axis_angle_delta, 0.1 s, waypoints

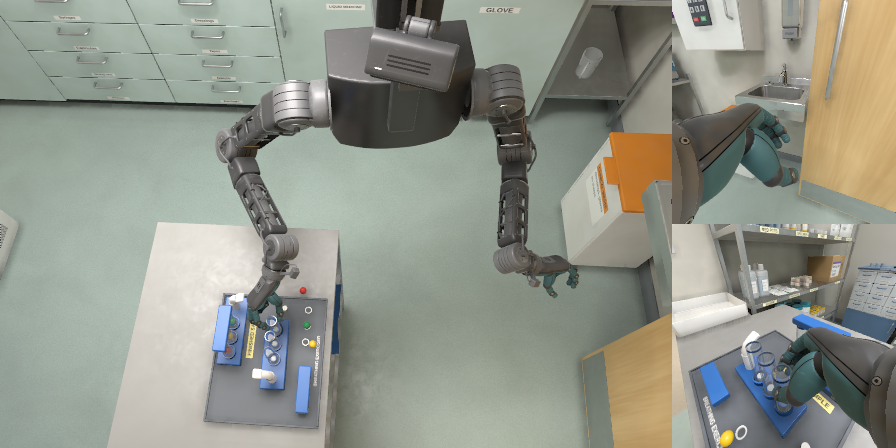R 460 -367 126, 52 22 -83, 42 -91 3, 24, tips 15 27 124, 23 66 125, 7 67 125, -10 43 55. L 415 458 94, 45 38 -81, 45 -88 -16, 41, tips 15 -19 124, 24 -75 125, 6 -75 125, -10 -40 66. Camera 848 -164 1570, -42 0 -91, 6 100 -3

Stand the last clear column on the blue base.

right position: 0.0 0.0 -0.2; rotation: 0.84 -0.54 0.08 0.4; gripper: 1.0; thumb: 0.0 0.1 0.0; index: 0.0 0.0 0.0; ring: 0.0 0.0 0.0
left position: 0.1 -0.1 0.0; rotation: -0.01 0.00 1.00 0.3; gripper: 4.2; thumb: 0.0 0.0 0.0; index: 0.0 -0.1 0.0; middle: 0.0 0.0 0.0; ring: 0.0 0.0 0.0
